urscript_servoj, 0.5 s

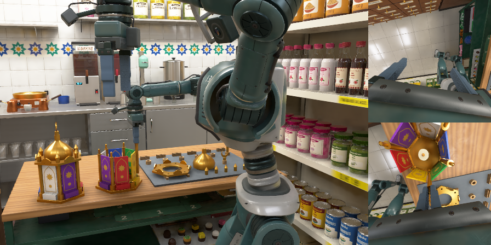R joints 81 70 -84 101 86 -88 7, 440 -375 194, 0 0 -100, 40 -91 0, 7. L joints 9 124 20 109 133 -102 28, 305 359 484, 0 0 -100, 0 -100 0, 110. Torso joints 439. Base. Camera 127 1002 538, 7 -98 -19, -100 -7 -1
servoj([1.4092, 1.2194, -1.4743, 1.7648, 1.5086, -1.5295, 0.1272]) # right
rq_move(239) # right
servoj([0.1534, 2.1712, 0.3439, 1.9088, 2.3195, -1.7819, 0.4829]) # left
rq_move(0) # left
set_torso([0.439])
set_base([0.000, 0.000, 0.0000])

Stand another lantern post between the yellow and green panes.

servoj([1.3751, 1.2029, -1.4856, 1.7495, 1.4866, -1.4898, 0.1292]) # right
rq_move(255) # right
set_base([0.000, 0.000, 0.0001])
